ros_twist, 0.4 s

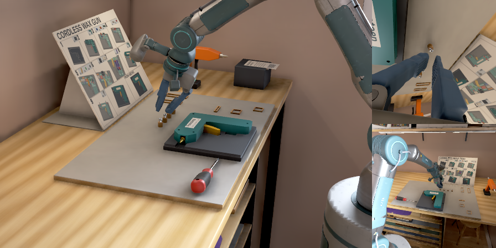R 649 -241 71, 33 -26 -91, 94 6 33, 13. Base. Camera 201 1349 628, 22 -91 -35, -97 -25 5

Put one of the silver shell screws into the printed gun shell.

twist: {linear: {x: 0.000, y: 0.000, z: -0.013}, angular: {x: 0.00, y: 0.00, z: 0.00}}
gripper: {position: 0.013}
cmd_vel: {linear: {x: 0.000, y: 0.000}, angular: {z: 0.000}}
